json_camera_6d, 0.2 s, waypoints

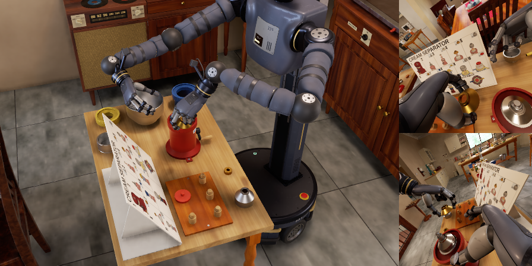R -169 -114 1665, 87 42 26, -9 65 -75, 89, tips 15 -5 124, 23 99 125, 6 99 125, -10 40 66, -21 39 59. L -54 -39 1587, -8 67 74, 81 -39 43, 51, tips 15 -13 124, 24 -79 125, 6 -79 125, -10 -42 56, -22 -42 51. Base. Camera 1228, 0 -75 -66
{"right": {"position": [-0.169, -0.114, 1.665], "rotation": [0.490, -0.627, -0.605, -0.091, 0.654, -0.751], "gripper": 0.089, "thumb": [0.015, -0.005, 0.124], "index": [0.023, 0.099, 0.125], "middle": [0.006, 0.099, 0.125], "ring": [-0.010, 0.040, 0.066], "little": [-0.021, 0.039, 0.059]}, "left": {"position": [-0.054, -0.039, 1.587], "rotation": [-0.575, -0.637, 0.513, 0.815, -0.385, 0.434], "gripper": 0.051, "thumb": [0.015, -0.013, 0.124], "index": [0.024, -0.079, 0.125], "middle": [0.006, -0.079, 0.125], "ring": [-0.010, -0.042, 0.056], "little": [-0.022, -0.042, 0.051]}, "base": [0.000, 0.000, 0.000]}

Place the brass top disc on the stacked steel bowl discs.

{"right": {"position": [-0.170, -0.115, 1.664], "rotation": [0.490, -0.627, -0.605, -0.092, 0.653, -0.752], "gripper": 0.088, "thumb": [0.015, -0.004, 0.124], "index": [0.023, 0.099, 0.125], "middle": [0.006, 0.099, 0.125], "ring": [-0.010, 0.040, 0.066], "little": [-0.021, 0.039, 0.059]}, "left": {"position": [-0.060, -0.088, 1.617], "rotation": [-0.573, -0.654, 0.495, 0.815, -0.387, 0.432], "gripper": 0.036, "thumb": [0.015, -0.022, 0.124], "index": [0.023, -0.074, 0.124], "middle": [0.006, -0.075, 0.124], "ring": [-0.011, -0.042, 0.056], "little": [-0.022, -0.042, 0.051]}, "base": [0.000, 0.000, 0.000]}
